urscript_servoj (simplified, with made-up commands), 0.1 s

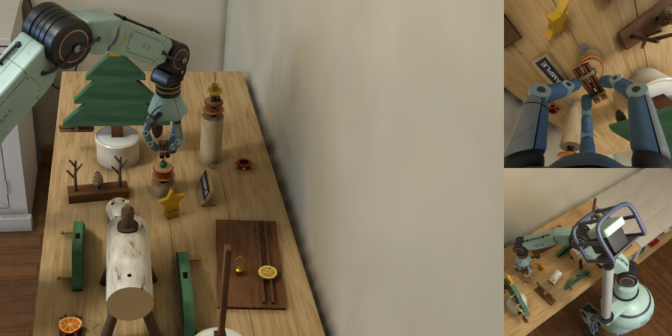R joints -41 38 76 -8 58 -76, 433 390 140, 1 0 -100, -51 86 0, 28, tips 0 -21 145, 25 14 147, -16 6 144. Torso joints 210. Base. Camera 312 -1148 1147, 18 80 -57, 98 -16 8
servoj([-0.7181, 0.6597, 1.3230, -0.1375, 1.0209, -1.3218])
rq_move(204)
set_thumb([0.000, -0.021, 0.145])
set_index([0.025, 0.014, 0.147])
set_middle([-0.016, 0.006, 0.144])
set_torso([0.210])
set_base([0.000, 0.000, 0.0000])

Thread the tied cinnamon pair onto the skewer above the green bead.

servoj([-0.7173, 0.6640, 1.3299, -0.1381, 1.0102, -1.3211])
rq_move(231)
set_thumb([0.000, -0.019, 0.144])
set_index([0.014, 0.008, 0.143])
set_middle([-0.011, 0.008, 0.143])
